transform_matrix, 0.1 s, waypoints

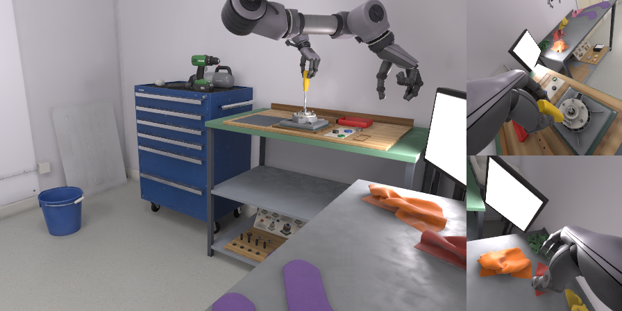R 380 -400 1120, 0 0 -100, 98 -17 0, 53, tips 15 13 124, 24 81 125, 5 81 126, -11 40 66, -27 38 59. L 439 458 1106, -6 0 -100, -41 91 2, 21, tips 15 -25 124, 22 -61 125, 5 -62 124, -12 -43 55, -28 -40 51. Base. Camera -215 -1330 1243, 15 95 -29, 99 -15 1
right matrix: 0.175 0.985 -0.001 0.380 0.985 -0.175 0.003 -0.400 0.003 -0.002 -1.000 1.120; gripper: 0.053; thumb: 0.015 0.013 0.124; index: 0.024 0.081 0.125; middle: 0.005 0.081 0.126; ring: -0.011 0.040 0.066; little: -0.027 0.038 0.059
left matrix: -0.912 -0.407 -0.056 0.439 -0.407 0.913 -0.003 0.458 0.052 0.020 -0.998 1.106; gripper: 0.021; thumb: 0.015 -0.025 0.124; index: 0.022 -0.061 0.125; middle: 0.005 -0.062 0.124; ring: -0.012 -0.043 0.055; little: -0.028 -0.040 0.051
base: 0.000 0.000 0.000

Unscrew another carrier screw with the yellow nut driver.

right matrix: 0.175 0.985 -0.001 0.380 0.985 -0.175 0.003 -0.401 0.003 -0.002 -1.000 1.121; thumb: 0.015 0.012 0.124; little: -0.027 0.038 0.058
left matrix: -0.744 -0.667 -0.040 0.437 -0.667 0.745 -0.023 0.457 0.045 0.010 -0.999 1.103; gripper: 0.007; thumb: 0.019 -0.063 0.108; index: 0.020 -0.042 0.117; middle: 0.005 -0.041 0.113; little: -0.027 -0.040 0.051
